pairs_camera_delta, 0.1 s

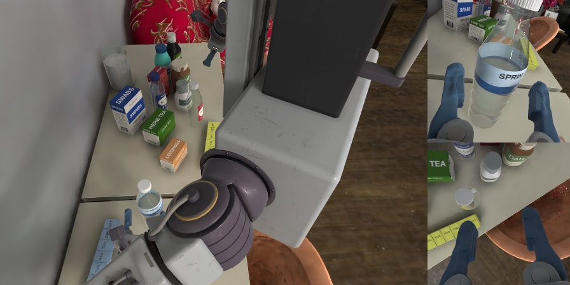R -11 -274 892, -33 31 89, 23 -89 39, 50. L -170 182 719, 8 -67 73, 100 6 -5, 72. Base. Camera 1536, 0 -65 -76

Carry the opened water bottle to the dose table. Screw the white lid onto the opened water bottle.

R: position x=+0 y=+0 z=+0 | L: position x=-3 y=+14 z=-36 rotation rx=-9.2 ry=-0.4 rz=+0.3 | base forward=+0 left=+0 turn_left=+0.0
